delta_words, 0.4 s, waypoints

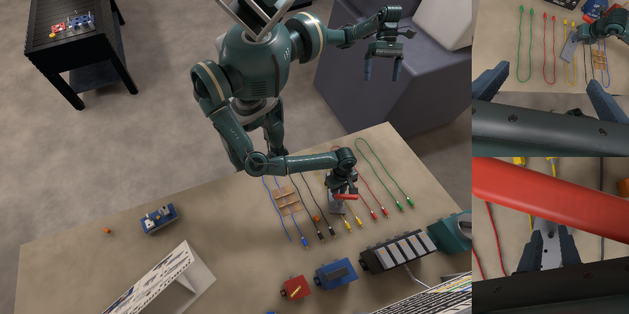R 338 976 371, 11 96 -25, -91 0 -41, 23. L 487 704 718, -5 68 -73, -96 -23 -14, 110. Base. Camera 1025, -6 87 50, 100 7 0

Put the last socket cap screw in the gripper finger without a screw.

R right 1 down 11 near 1 L right 0 B500500500
